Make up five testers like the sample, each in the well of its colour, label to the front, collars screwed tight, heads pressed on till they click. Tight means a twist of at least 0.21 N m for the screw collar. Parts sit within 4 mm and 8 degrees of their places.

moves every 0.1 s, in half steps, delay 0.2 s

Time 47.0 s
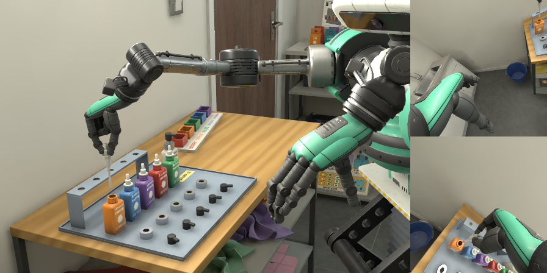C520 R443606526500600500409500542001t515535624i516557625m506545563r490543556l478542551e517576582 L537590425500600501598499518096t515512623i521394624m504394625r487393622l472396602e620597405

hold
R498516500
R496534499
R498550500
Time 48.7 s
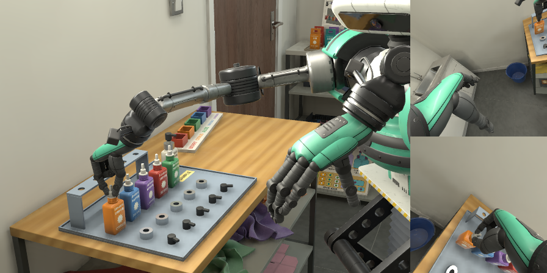C520 R443630526500600500409500542001t516535624i516557625m506545563r490543556l478542551e518587583 L537590425500600501598499518096t515512623i521394624m504394625r487393622l472396602e620597405

R500496500
R500484500t500498500i500502500
R500470500t500498500i500502500
R500456500t500494500i499507500m500500502r500499501l500499501
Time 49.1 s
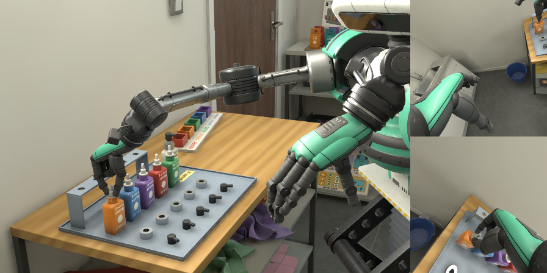C520 R443629526500600500409500542003t516534624i516559626m506545563r490543556l478542551e518587584 L537590425500600501598499518096t515512623i521394624m504394625r487393622l472396602e620597405

R500446500t500493500i499508500m500501504r500499502
R500450500i499507500m500499505r500498506l500499504
R502464500m500498507r500499504l501499504
R500480500l501499506
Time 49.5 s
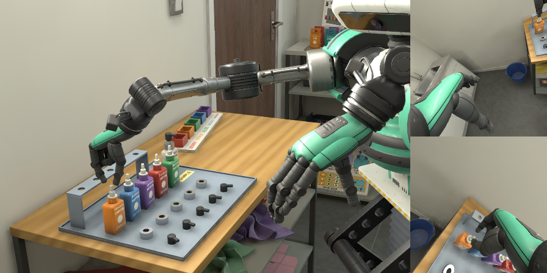C520 R443621525500600500409500542011t515529624i515565626m506545565r490542557l478541551e518584583 L537590425500600501598499518096t515512623i521394624m504394625r487393622l472396602e620597405

Rm500499504r500498503
Rm500500502r500498504l500499504
Rm500500502l500500502
Rr500500502 B500499501
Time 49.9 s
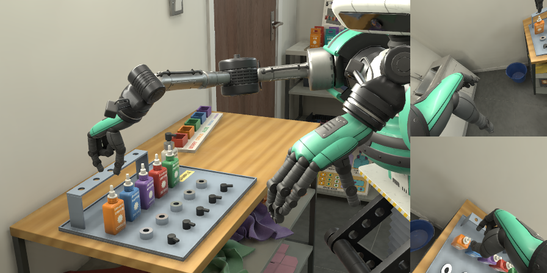C520 R443616525500600500409500542015t515526624i515568626m507543572r490541561l479539557e518582583 L537590425500600501598499518096t515512623i521394624m504394625r487393622l472396602e620597405

Rr500501501 B497494500
Rm500501501r500501501 B491485500
Rr500501501 B484474500
B480466500
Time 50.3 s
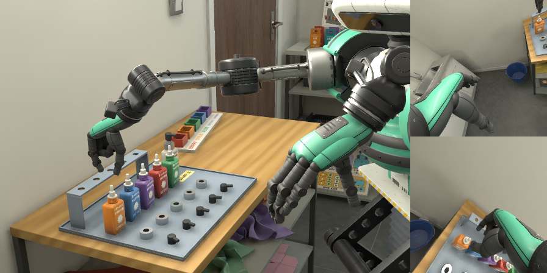C520 R443616526500600500409500542015t515526624i515568626m507543573r490539565l478539559e518582584 L537590425500600501598499518096t515512623i521394624m504394625r487393622l472396602e620597406

B477461500
B476459500
B477461500
B480467500
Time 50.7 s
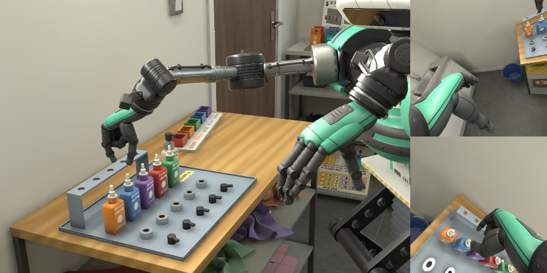C520 R449616541500600500409500542015t515526624i515568626m507544574r490540566l478539559e523582598 L543590441500600501598500518096t515512623i521394624m504394625r487393622l472396602e626597420

B485475500
B491485500
hold
hold
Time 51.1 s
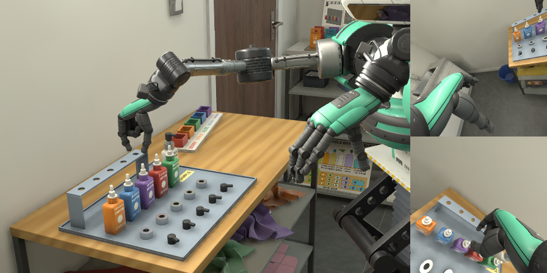C520 R455616557500600500409500542015t515526624i515568626m507544574r490540566l478539559e529582614 L549589457500600500598500518096t515512623i521394624m504394625r487393622l472396602e631597436

hold
hold
hold
hold
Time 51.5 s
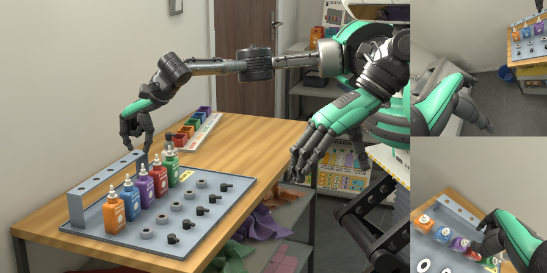C520 R455616557500600500409500542015t515526624i515568626m507544574r490540566l478539559e530582615 L549590457501600501598499518096t515512623i521394624m504394625r487393622l472396602e632597437

hold
R500500498
hold
hold
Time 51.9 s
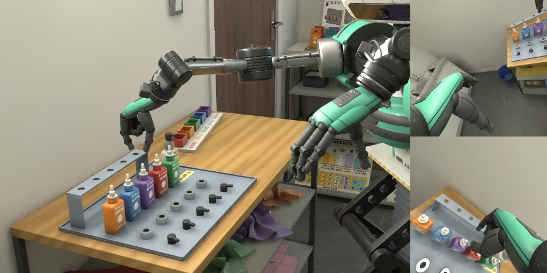C520 R456616558500600500409500542015t515526624i515568626m507544574r490540566l478539559e530582615 L549590458500600501598500518096t515512623i521394624m504394625r487393622l472396602e632597437

hold
Rt499496501i500505501m499500503
Rt499486502i501515502m499503519
Rt500474502i504527501m498523542
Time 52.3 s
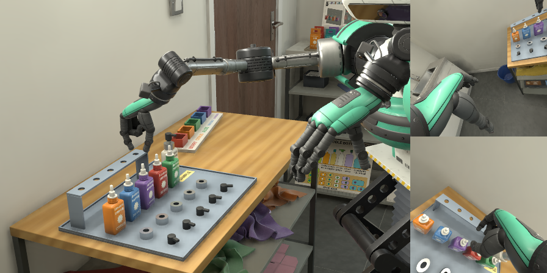C520 R456616558500600500409500542015t515526624i515568626m507544574r490540566l478539559e530582615 L549590457500600501598499518096t515512623i521394624m504394625r487393622l472396602e632597437

Rt500470499i508530498m499546546
Rt501475497i507522497m500553531
Ri505511497m502537511
Rm502523500
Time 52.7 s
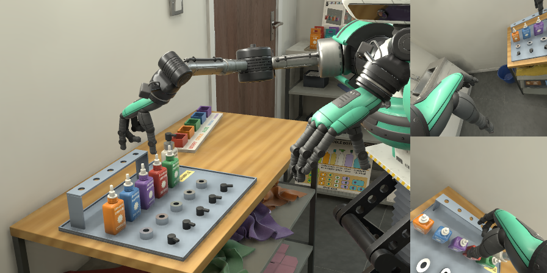C520 R456616558500600500409500542062t515502626i519595627m504563615r490540566l478539559e530582615 L549590457500600501598499518096t515512623i521394624m504394625r487393622l472396602e632597437

hold
hold
hold
hold
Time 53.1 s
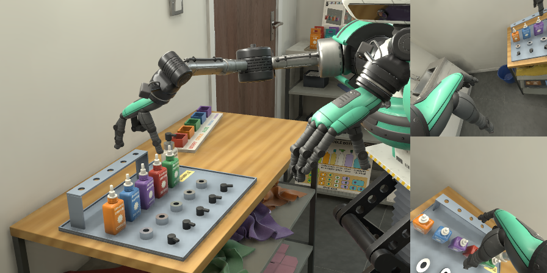C520 R456616558500600500409500542096t515488623i523603625m506605625r490540566l478539559e530582615 L549590457500600501598499518096t515512623i521394624m504394625r487393622l472396602e632597437

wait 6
R508494512t499510501i500496500m500493500
R515488527t499516501i500490500m500488500
R524486545t500516501m500487501
R532488559500502500500t500513500m500487500
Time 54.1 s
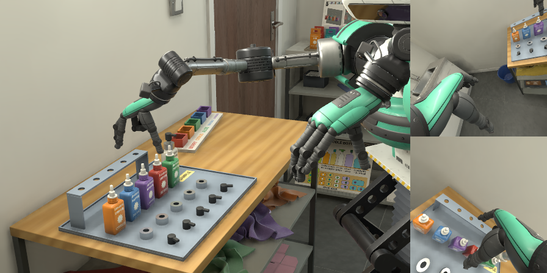C520 R456615558500600500409500542096t515490623i523601626m507605625r490540566l478539559e530582616 L549590457500600501598499518096t515512623i521394624m504394625r487393622l472396602e632597437

R539502572t500513500i501494499m500488500
R542516579t500507500i500489500m500488500
R541526575498502498500t500506500i500488500m500489500
R536528568t500504500i500490500m500495500e527512572
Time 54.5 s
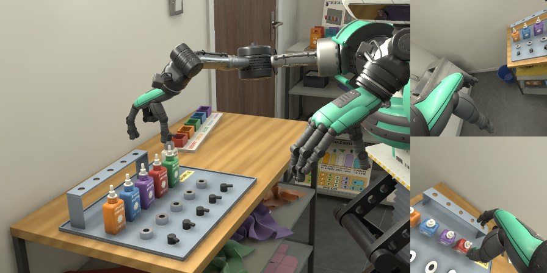C520 R463614570499600500410499543066t515509624i523591625m507588625r490540566l478539559e531584630 L549590457500600501598499518096t515512623i521394624m504394625r487393622l472396602e632597437

R527526550i500495500m500496500
R518520532t500498500i501500500m500499500
R509510516t500503500i500498500m500496500
Rt500501500m500499500
